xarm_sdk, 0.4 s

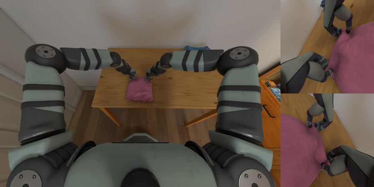R 552 -68 16, -11 -4 -99, 93 36 -12, 9, tips 14 32 101, 18 52 104, 3 55 104, -11 55 102. L 562 61 15, -12 4 -99, -90 43 12, 6, tips 14 -34 101, 17 -51 104, 4 -54 104, -11 -53 103. Base. Head 0 60. Camera 121 0 563, 50 0 -87, 0 -100 0
right.set_servo_cartesian([551.8, -67.6, 15.8, -173.3, -0.1, 111.2])
right.set_gripper_position(93)
right.move_thumb(13.9, 32.3, 101.0)
right.move_index(17.6, 52.5, 103.8)
right.move_middle(3.1, 54.8, 103.7)
right.move_ring(-10.9, 55.1, 102.5)
left.set_servo_cartesian([562.2, 60.6, 14.6, 172.9, -0.5, -115.4])
left.set_gripper_position(67)
left.move_thumb(13.7, -33.7, 101.1)
left.move_index(17.5, -51.4, 104.0)
left.move_middle(3.8, -53.9, 103.6)
left.move_ring(-10.9, -53.3, 102.5)
base.move(0.0, 0.0, 0.0)
head.move(0.0, 60.1)

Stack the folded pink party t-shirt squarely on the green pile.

right.set_servo_cartesian([549.9, -67.6, 15.0, -173.4, -0.2, 111.1])
right.set_gripper_position(5)
right.move_thumb(14.1, 41.5, 98.0)
right.move_index(16.7, 45.3, 101.8)
right.move_middle(3.1, 49.6, 102.8)
right.move_ring(-10.9, 50.1, 102.5)
left.set_servo_cartesian([559.5, 61.7, 13.1, 172.9, -0.5, -115.4])
left.set_gripper_position(0)
left.move_thumb(13.8, -42.2, 98.4)
left.move_index(17.6, -42.5, 102.2)
left.move_middle(3.8, -48.3, 103.0)
left.move_ring(-10.9, -48.1, 102.6)
base.move(0.1, 0.0, 0.0)
